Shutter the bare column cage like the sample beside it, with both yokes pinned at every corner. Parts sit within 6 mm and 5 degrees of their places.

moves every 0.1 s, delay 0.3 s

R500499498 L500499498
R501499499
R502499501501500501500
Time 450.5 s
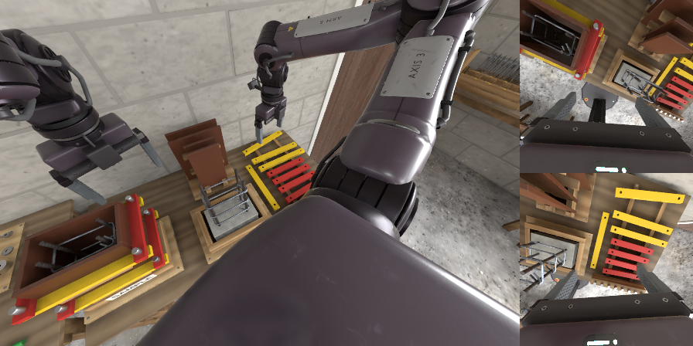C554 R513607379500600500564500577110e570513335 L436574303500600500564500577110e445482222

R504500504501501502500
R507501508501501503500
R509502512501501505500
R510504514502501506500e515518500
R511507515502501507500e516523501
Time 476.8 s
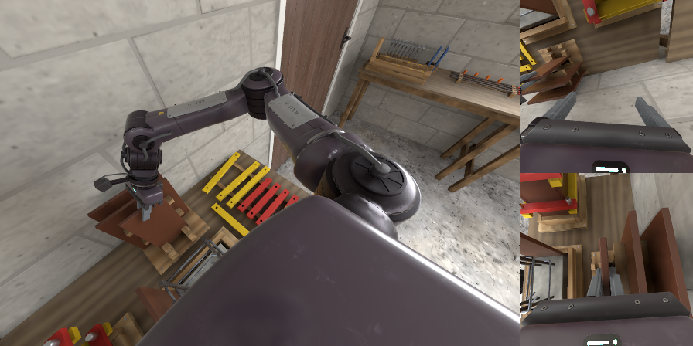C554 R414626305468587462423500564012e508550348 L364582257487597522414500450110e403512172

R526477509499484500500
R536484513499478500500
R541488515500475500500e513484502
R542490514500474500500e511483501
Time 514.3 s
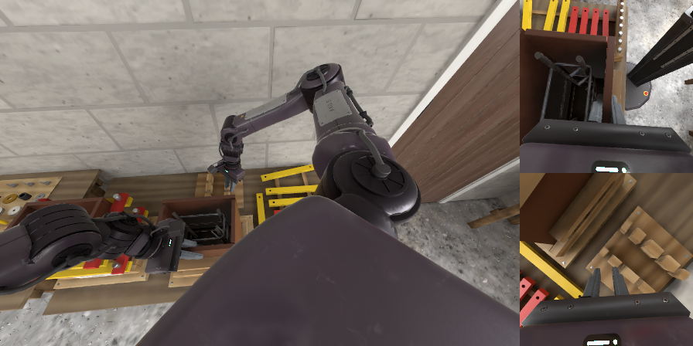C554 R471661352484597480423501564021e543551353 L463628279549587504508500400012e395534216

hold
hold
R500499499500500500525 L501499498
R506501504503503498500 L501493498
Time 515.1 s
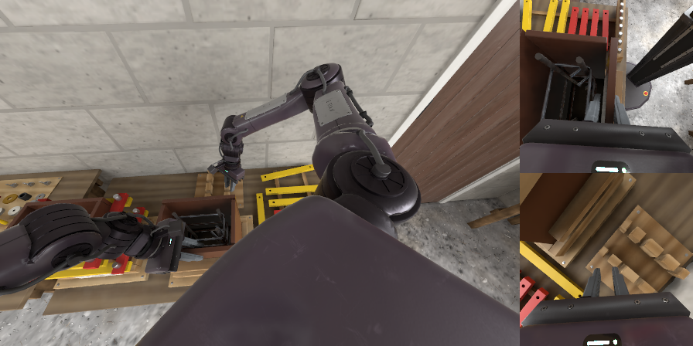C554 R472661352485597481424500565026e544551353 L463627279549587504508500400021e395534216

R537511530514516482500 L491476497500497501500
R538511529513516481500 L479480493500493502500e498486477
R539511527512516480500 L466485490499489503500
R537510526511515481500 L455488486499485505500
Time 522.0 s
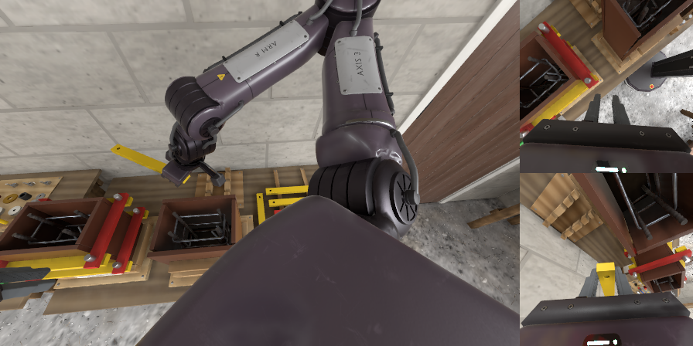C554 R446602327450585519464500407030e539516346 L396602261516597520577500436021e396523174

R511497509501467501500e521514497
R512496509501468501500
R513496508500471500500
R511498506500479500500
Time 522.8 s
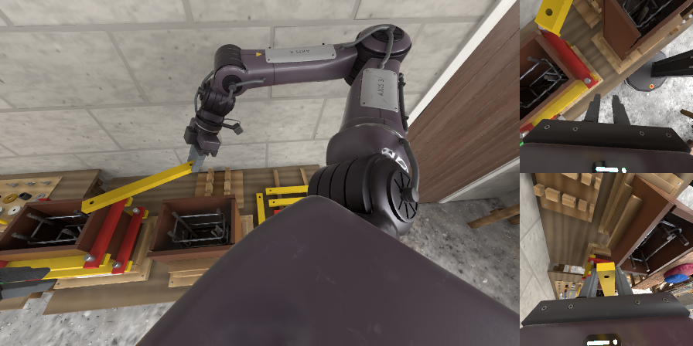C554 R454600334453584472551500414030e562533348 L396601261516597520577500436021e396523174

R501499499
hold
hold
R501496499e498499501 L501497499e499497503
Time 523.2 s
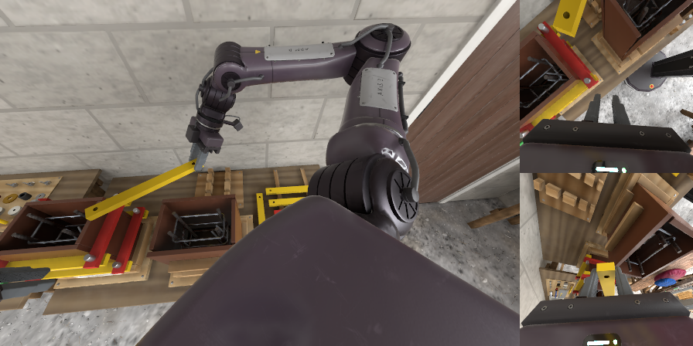C554 R455600335456584469558500418030e561532348 L396601261516597520577500436021e396523174

R501490499e498492501 L501490499e499490503
R501482499e498483501 L500482499e499483503
R501477498e497478501 L501477499e500478503
R501476498e497477500 L501476498e500478502
R501478499e497479501 L501478498e500480503
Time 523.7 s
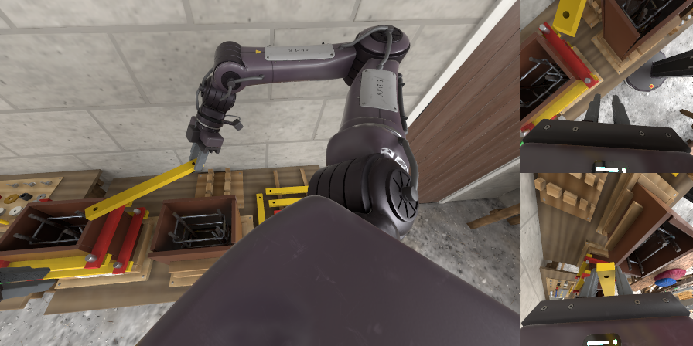C554 R455599335456584469558500418030e561533348 L396601261516597520577500436021e396523174

R500483499e497481501 L500484499e499481503
R500492499e497489501 L500493499
hold
R501499499
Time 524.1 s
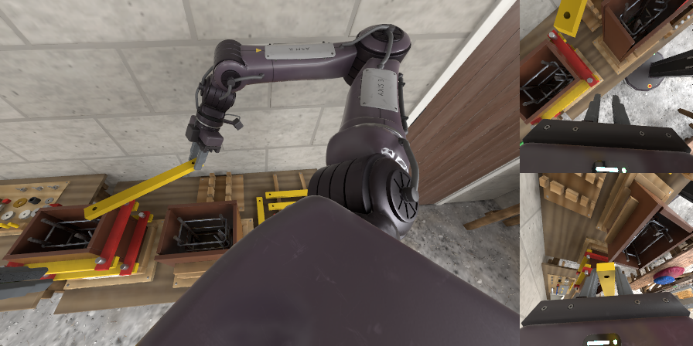C554 R455599335456584469558500418030e561533348 L396600261516597520577500436021e396522174

L501498499
hold
hold
B500500493
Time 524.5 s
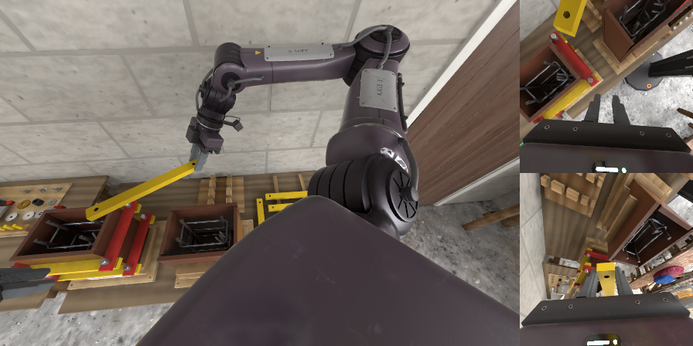C554 R455600335456584469558500418030e561533348 L396602261516597520577500436021e397523174

B500500481
R501499500499500501500 B500500467
B499500454
B499500443
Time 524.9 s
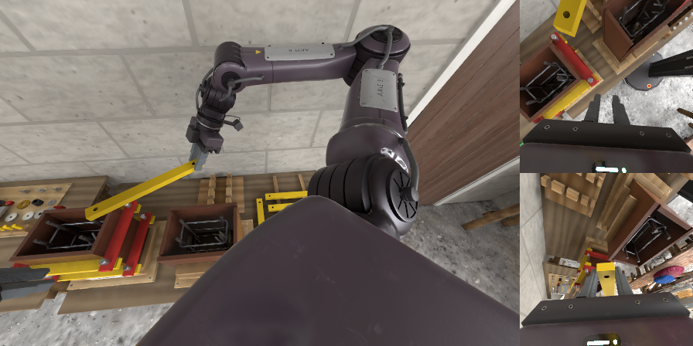C553 R455599335456584469558500418030e561533348 L396601261516597520577500436021e397523174

B499500435
R502499499 B499500430
B499500428
B500500430
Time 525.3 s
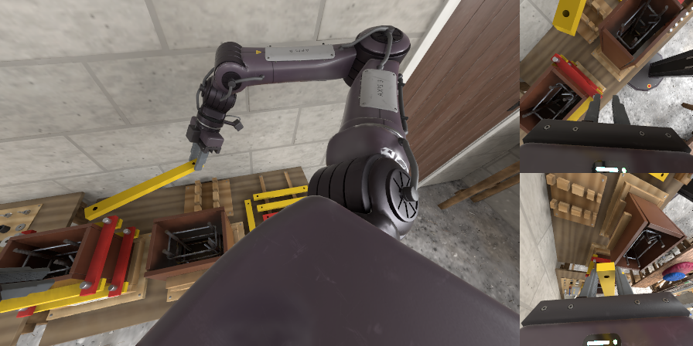C554 R455600335455584469558500418030e562533348 L396601261516597520577500436021e397523174

B500500434
B499500442
B499500451
L501499498 B500500463
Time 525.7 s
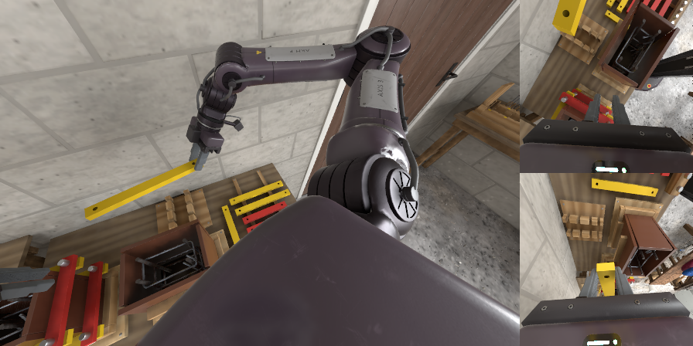C554 R455600335455584469558500418030e562533348 L396601261516597520577500436021e396523174

B500500476
hold
hold
hold
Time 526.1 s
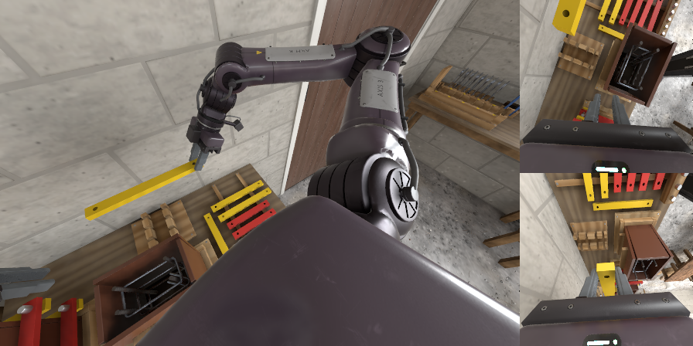C554 R455600335455584468558500418030e561533347 L396601261516597520577500436021e396522174

hold
R501499499500500500500
hold
hold
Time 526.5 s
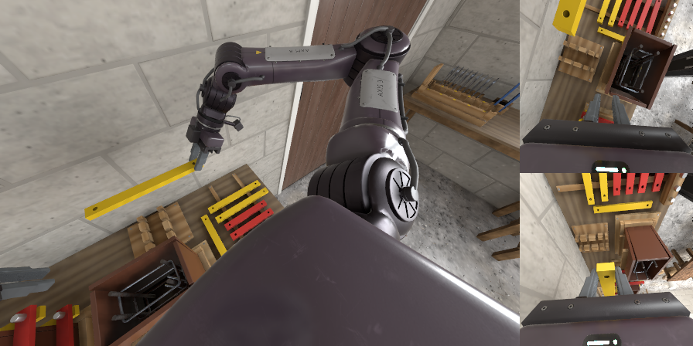C554 R455600335455584469558500418030e562533348 L396601261516597520577500436021e397522174

hold
hold
R510504492500494500500
R521509486500487500500
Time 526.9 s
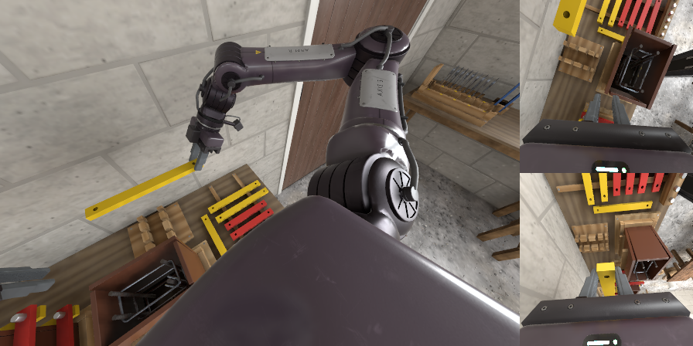C554 R455600335456584469558500418030e561533348 L396601261516597520577500436021e396523174

R531514480500481501500
R537518475499477501500
R540522471499475500500
R541525470500474500500e505512499
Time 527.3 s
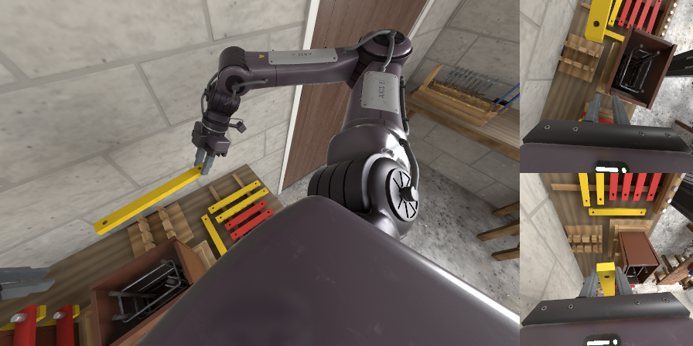C554 R461603331460584463568500427030e563534347 L396601261516597520577500436021e397522174

R540529469500475500500e504513500
R538532468500477500500
R534535466500481500500
R529538465500485500500
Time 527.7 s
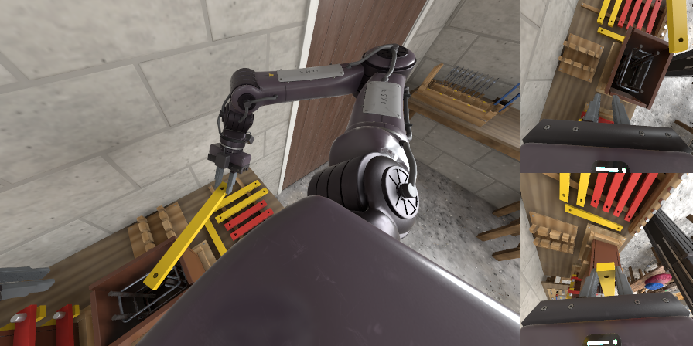C554 R478613319477584451591501458030e568540346 L396601261516597520577500436021e396523174

R522540464499490500500e492512505
R515541463e490516506
R508541462500502500500
R502540460500507501500e483518506
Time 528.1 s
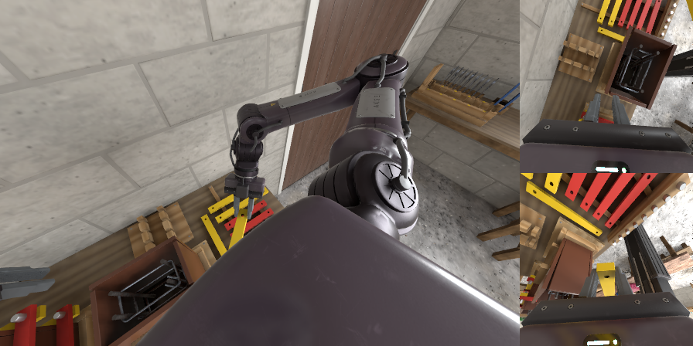C554 R492630304491584446599500484030e568544346 L396601261516597520577500436021e396523174

R497539458500512501500e480523505
R492537457500516501500
R485535458500520500500
R479532460499523500500
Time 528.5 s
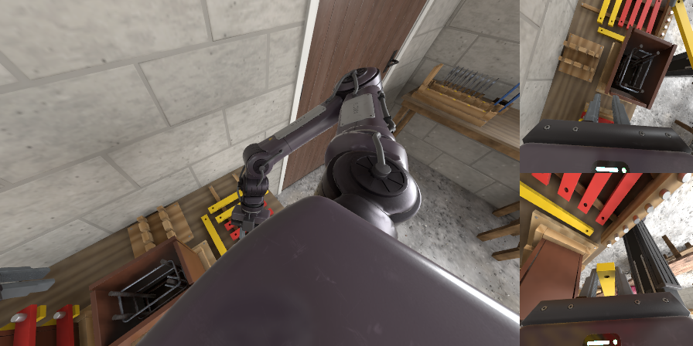C554 R494649287489584447598500479030e563551349 L396601261516597520577500436021e396523174

R473526464499525501500
R469521468500526501500
R468517474500524501500
R471513480499521501500e472530489
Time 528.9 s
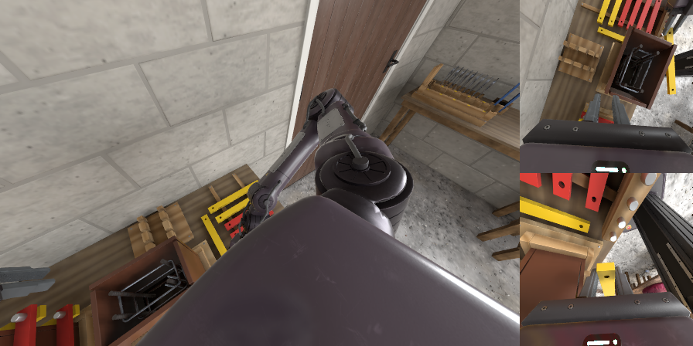C554 R487664269473584453587500450030e550565351 L396601262516597520577500436021e396523174

R478508487499516501500e479520491
R485504492500511501500e487514492
R490502496500507501500
R495501497500504501500
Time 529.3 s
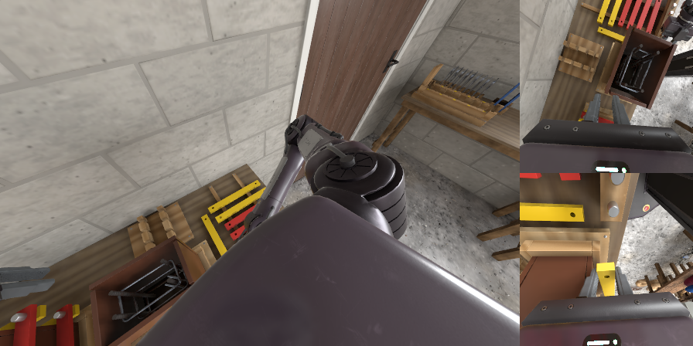C553 R474671258459584465565500424030e537580347 L396601262516597520577500436021e397522174

R498500499
hold
R500500500
hold
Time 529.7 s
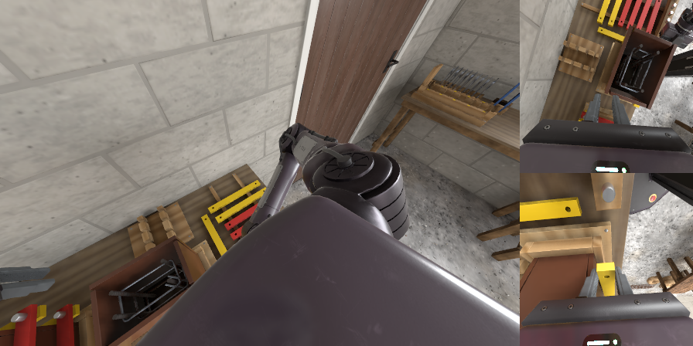C553 R470672256455584469557501418030e534585344 L396601262516597520577500436021e396523174

hold
hold
R500500501
R499501503499500500500
R498502504
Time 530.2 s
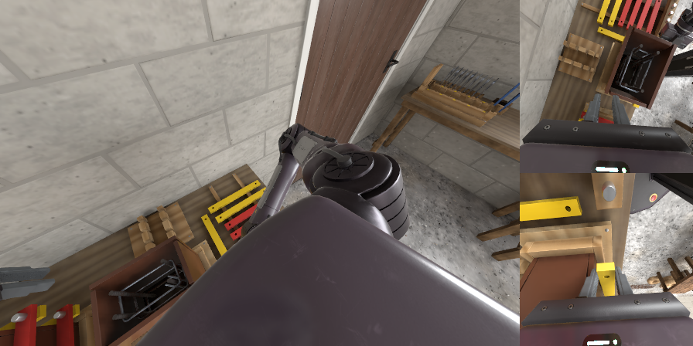C553 R470673256455584469557501418030e533586344 L396601262516597520577500436021e397523174

R497502504
R498502504
R498503504500499500500
R499503503
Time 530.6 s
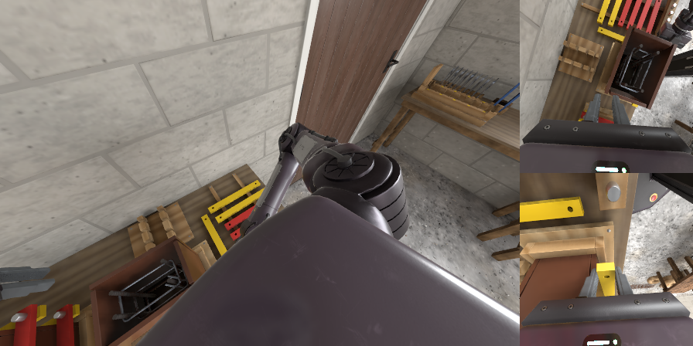C553 R469673258456584469557500418030e533585344 L396601262516597520577500436021e396523174

R500502501
R500501500
R501500499
hold
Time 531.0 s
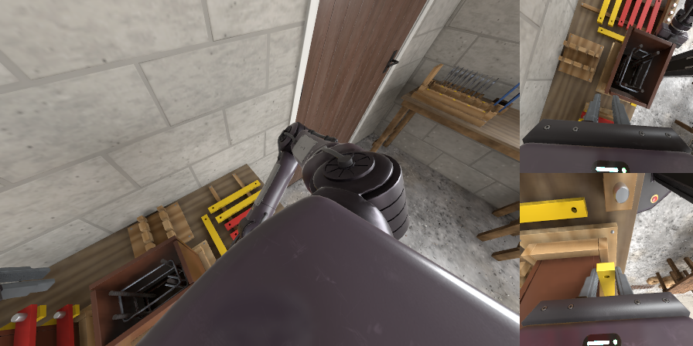C553 R468675259456584468558500419030e533585344 L396601262516597520577500436021e397523174

hold
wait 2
R500500500500500500510
hold
hold
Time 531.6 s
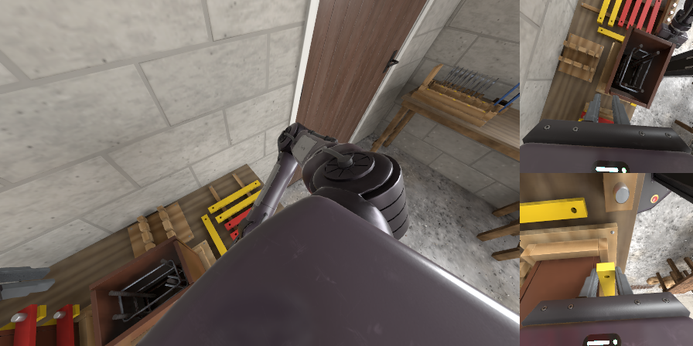C553 R468675259456584468558500419030e533585344 L396601262516597520577500436021e397523174

hold
hold
hold
R503499501
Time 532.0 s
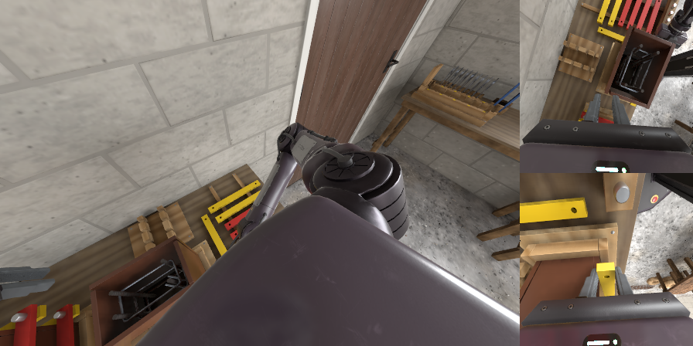C553 R468675259457584468558500419030e532585344 L396601262516597520577500436021e397523174

R509494506500501500500
R515490512500502500500
R518489520501507499500
R518490527502512497506
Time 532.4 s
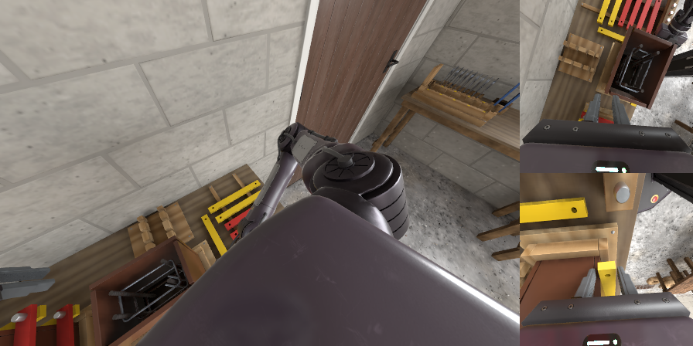C553 R468675259456584468558500419040e533585344 L396601262516597520577500436021e397523174

R515493534503519495500
R512497540503526493500
R511499542502529492500
R511500542502529492500
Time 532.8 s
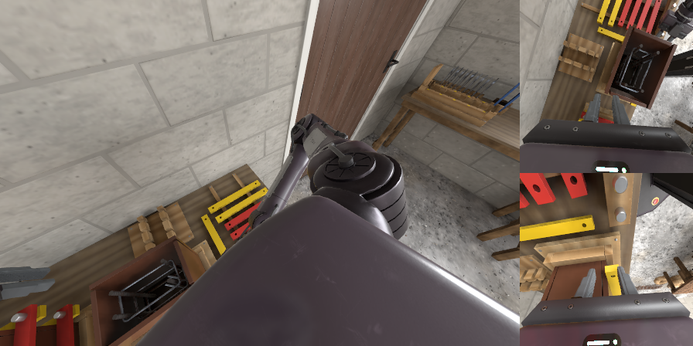C553 R475671268455586474549500413040e543579347 L396601261516597520577500436021e396523174

R510501541501529492500
R510503540500529491500
R511503540499529491500
R510503539498530491500
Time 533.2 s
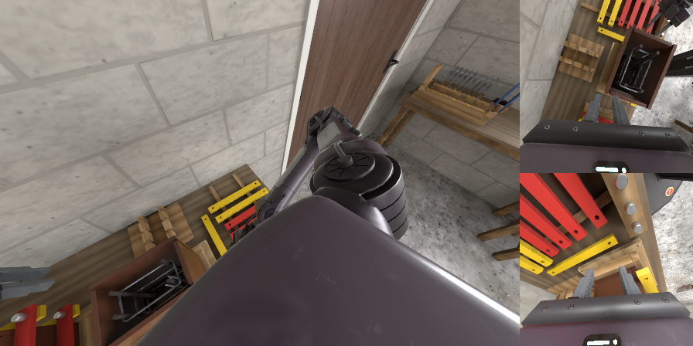C553 R480670286459591495510499400046e553574347 L396601262516597520577500436021e396523174

R510505539497530492500
R511505538497529492500e494496503
R511505537496530492500
R510505536494530493500
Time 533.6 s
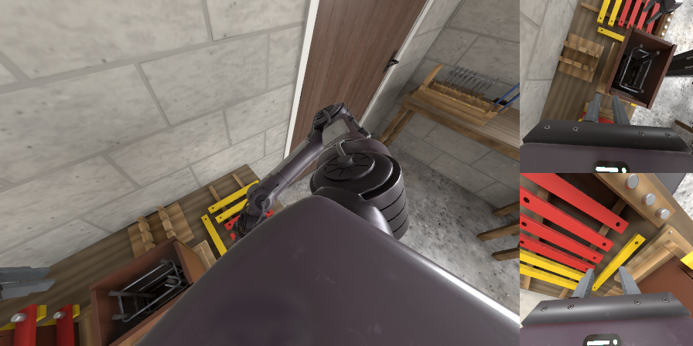C553 R484671304473596509465499406046e555572347 L396601262516597520577500436021e396523174

R510506536493529494500
R510506536494529495500
R510505535493529495500
R509505535492530496500
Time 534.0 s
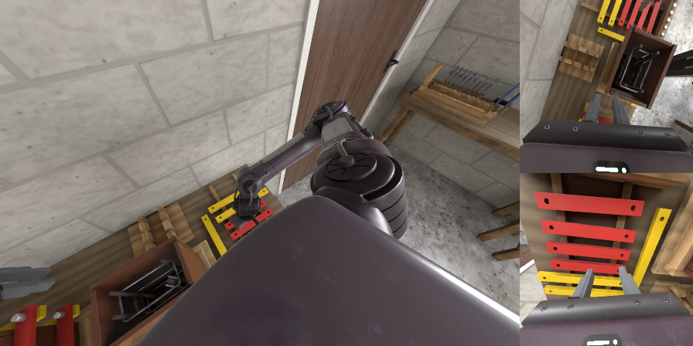C554 R488674321489599511428499431046e555570348 L396601261516597520577500436021e396523174

R508506535492530498500
R508507534492529499500
R507507535492529499500
R507507535492529500500
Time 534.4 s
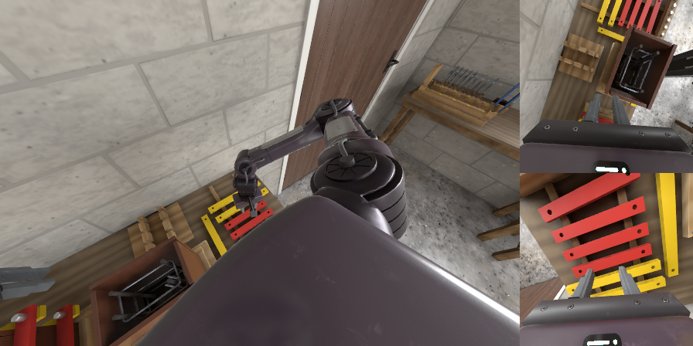C554 R492676337499600502405500470046e556569348 L396601261516597520577500436021e396523174

R506508534492529502500
R506509535492529502500
R505509536492529503500
R505509535493528504500
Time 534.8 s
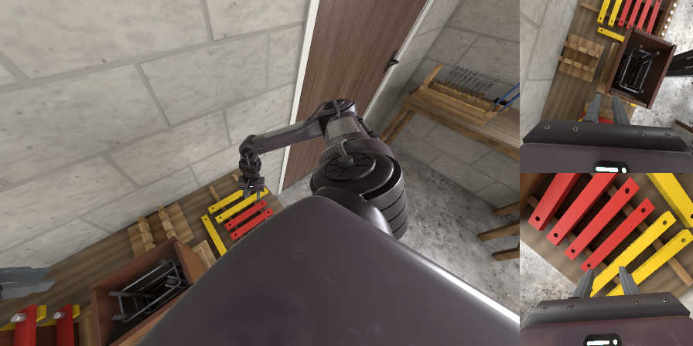C554 R496680353498599489401500515046e557569348 L396601261516597520577500436021e396523174

R505509534494528505500e492507500
R504508532495526505500
R502506526497520504500
R503505516498514503500
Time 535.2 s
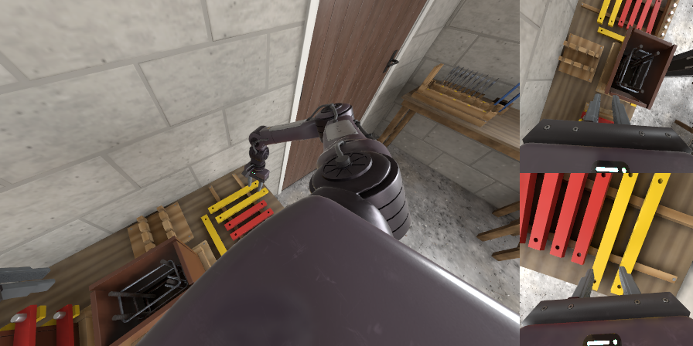C554 R498684369487597480417500556046e555572347 L396601261516597520577500436021e396523174

R501502510499509502500
R501501505499505501500
R500499502500503501500
hold
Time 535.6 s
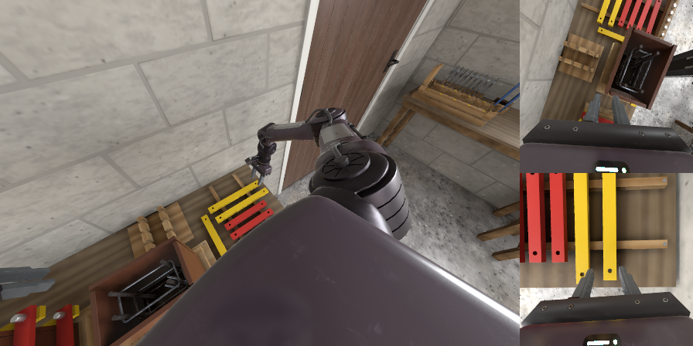C554 R499688380474594480439500579046e553575346 L396601261516597520577500436021e396523174

R501499499
R501499499
hold
hold
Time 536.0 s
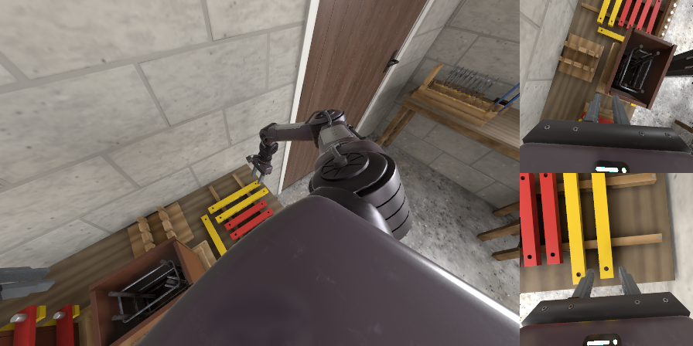C554 R499688382472594480443500582046e553576346 L396601261516597520577500436021e396523174

hold
hold
R499498498
hold
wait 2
